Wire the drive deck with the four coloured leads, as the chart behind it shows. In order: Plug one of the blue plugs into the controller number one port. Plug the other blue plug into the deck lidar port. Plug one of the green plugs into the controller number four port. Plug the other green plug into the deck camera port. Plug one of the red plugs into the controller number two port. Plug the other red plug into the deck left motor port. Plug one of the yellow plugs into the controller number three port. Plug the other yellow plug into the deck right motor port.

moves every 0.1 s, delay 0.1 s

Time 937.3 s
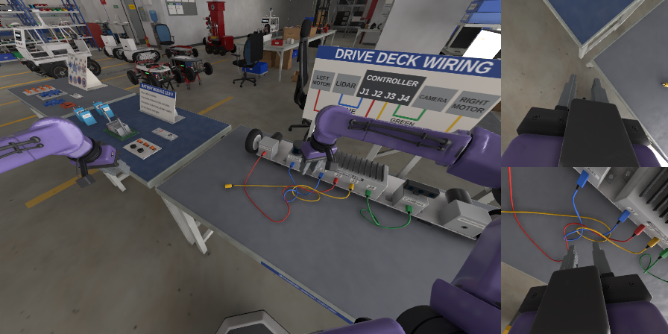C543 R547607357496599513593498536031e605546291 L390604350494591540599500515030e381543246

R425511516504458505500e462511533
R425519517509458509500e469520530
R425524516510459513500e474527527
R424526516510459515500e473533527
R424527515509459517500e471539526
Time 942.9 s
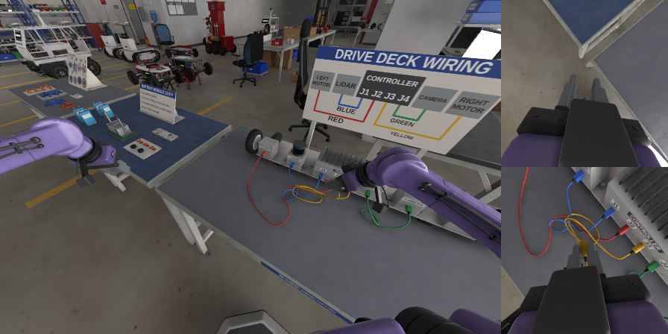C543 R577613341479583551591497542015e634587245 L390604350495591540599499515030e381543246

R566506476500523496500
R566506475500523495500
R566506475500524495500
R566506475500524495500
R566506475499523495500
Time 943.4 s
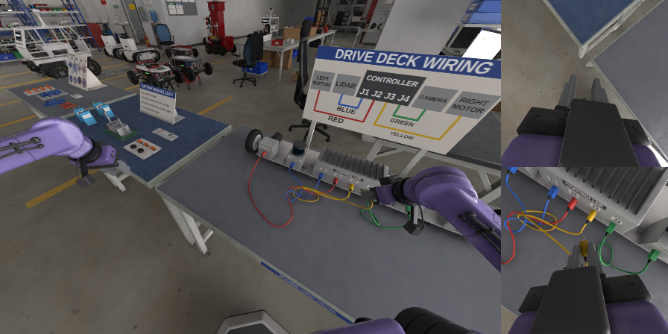C543 R604615331501583556599492510015e631596226 L390604350495591540599499515030e381543246

R564506475499522496500
R560506476499521496500
R548505480499517497500
R534502485499513497500
R519501492
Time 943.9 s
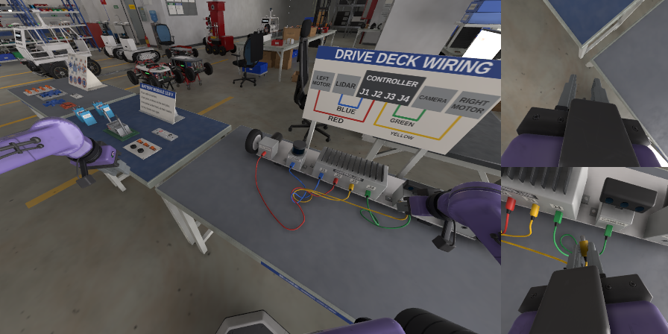C543 R627618322520583552598487482015e626599215 L390604350494591540599499515030e381543246

hold
hold
R500500500
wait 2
R504501498500502499500e499504500
R510502497500504497500
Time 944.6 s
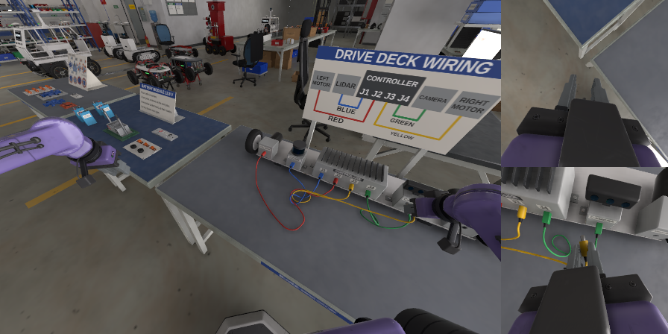C543 R629618321523583551597486480015e626599214 L390604350494591540599499515030e381543246

R520504494499507495500
R528506491498509492500
R534508489497511490500
R537508488496513489500
R539508487496514490500
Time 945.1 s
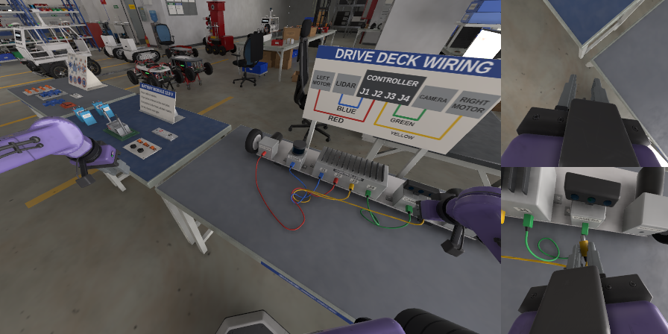C543 R639620319536581546592477469015e626598213 L390604350494591540599499515030e381543246

R539508487495514490500
R537507487495513490500
R534507488495512490500e502498503
R527505490496509492500e501500503
R520504493497507494500e501501501
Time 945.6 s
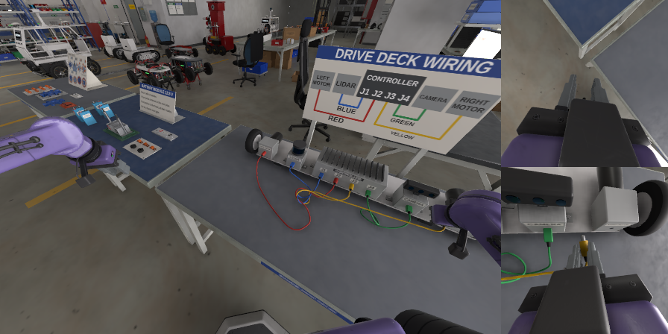C543 R654623313555577532580462455015e627596214 L390604350494591540599499515030e381543246

R512502496e501499500
Re501498501
hold
hold
hold
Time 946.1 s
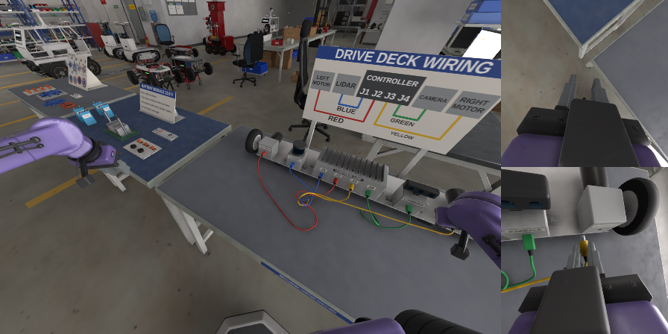C543 R658624312559576527577458452015e627596214 L390604350494591540599499515030e381543246

R504502497
R510506494
R519511490
R526515487501499500500
R529516488
R528515490
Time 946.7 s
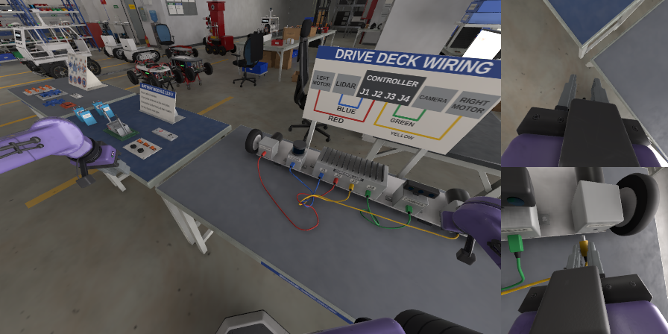C543 R665628309559576528577458452015e625598210 L390604350494591540599499515030e381543246

R522510495
R515506498501500499500
hold
hold
R500500500
